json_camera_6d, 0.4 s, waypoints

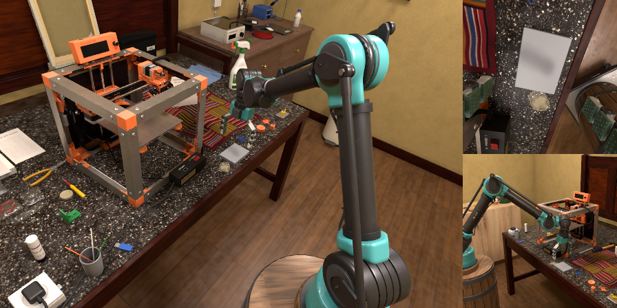R 18 -55 1167, -17 81 57, 80 45 -40, 116. Camera 778, 12 -77 -63
{"arm": {"position": [0.018, -0.055, 1.167], "rotation": [0.572, -0.386, 0.723, 0.802, 0.448, -0.395], "gripper": 0.116}}

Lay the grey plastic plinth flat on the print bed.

{"arm": {"position": [0.014, -0.016, 1.207], "rotation": [0.578, -0.380, 0.722, 0.796, 0.456, -0.398], "gripper": 0.098}}
